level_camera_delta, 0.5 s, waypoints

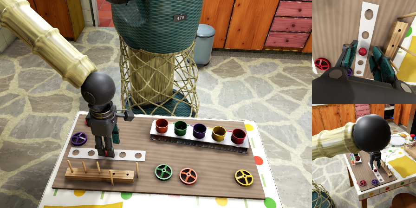R -138 636 487, 1 100 -1, -17 -1 -99, 43. Camera 1401, 1 68 73, 100 -2 0

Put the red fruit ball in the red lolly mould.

R501528500
